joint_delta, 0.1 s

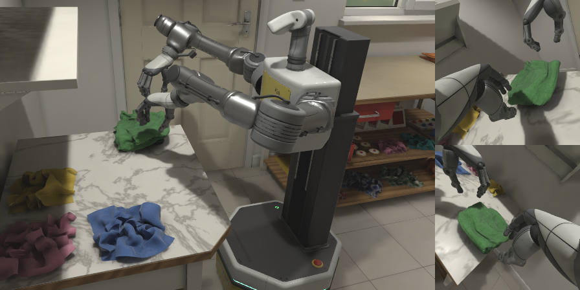R joints 80 74 -48 121 -100 77 -132, 525 -162 930, 7 3 -100, 94 34 8, 40, tips 14 23 134, 24 78 135, 6 79 135, -11 79 131. L joints 94 67 -73 116 -105 45 -137, 567 41 912, 21 -21 -96, -72 63 -30, 41, tips 14 -22 134, 25 -80 135, 7 -80 135, -11 -80 132. Torso joints 479. Base. Camera 743 1147 1457, -30 -82 -49, -95 31 5

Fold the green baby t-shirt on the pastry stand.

R500500500500500500500501t500500500m500501500 L446510504490473395437506t499504500i500496500m500496500r500496500 B500500500
